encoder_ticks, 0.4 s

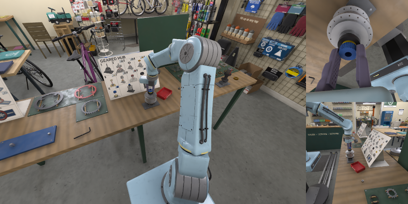R joints 33 34 34 95 -40 68 -156, 573 -95 145, -1 0 -100, -58 -81 0, 26. Torso joints 531. Camera 15 151 641, 64 -29 -71, -41 -91 0
2429,2433,2435,3133,1593,2823,279,26,531

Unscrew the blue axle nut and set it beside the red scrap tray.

2436,2432,2437,3135,1600,2819,274,37,531
